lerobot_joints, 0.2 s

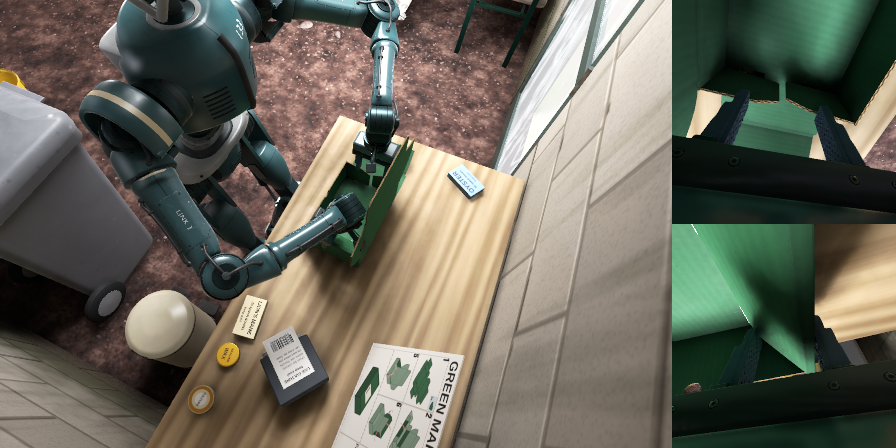R joints 62 29 -85 92 86 -95 64, 357 -110 849, -41 -3 -91, 0 -100 4, 51. L joints 72 34 -92 103 74 -83 -21, 420 116 885, -1 0 -100, -100 1 1, 70. Torso joints 445. Base. Camera 586 -478 1783, -19 40 -90, 91 42 0
{"right_j1.pos": 61.6, "right_j2.pos": 28.9, "right_j3.pos": -85.1, "right_j4.pos": 92.1, "right_j5.pos": 85.8, "right_j6.pos": -94.7, "right_j7.pos": 64.0, "right_grip.pos": 47, "left_j1.pos": 72.3, "left_j2.pos": 34.5, "left_j3.pos": -91.5, "left_j4.pos": 103.2, "left_j5.pos": 73.7, "left_j6.pos": -82.6, "left_j7.pos": -20.6, "left_grip.pos": 64, "t1.pos": 445.3, "forward.pos": 0.0, "left.pos": 0.0, "turn_left.pos": 0.0}

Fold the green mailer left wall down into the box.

{"right_j1.pos": 62.3, "right_j2.pos": 27.2, "right_j3.pos": -89.1, "right_j4.pos": 93.1, "right_j5.pos": 79.9, "right_j6.pos": -95.2, "right_j7.pos": 67.1, "right_grip.pos": 40, "left_j1.pos": 71.7, "left_j2.pos": 34.2, "left_j3.pos": -91.9, "left_j4.pos": 102.2, "left_j5.pos": 74.0, "left_j6.pos": -82.3, "left_j7.pos": -21.1, "left_grip.pos": 64, "t1.pos": 444.2, "forward.pos": -0.1, "left.pos": 0.0, "turn_left.pos": 0.0}
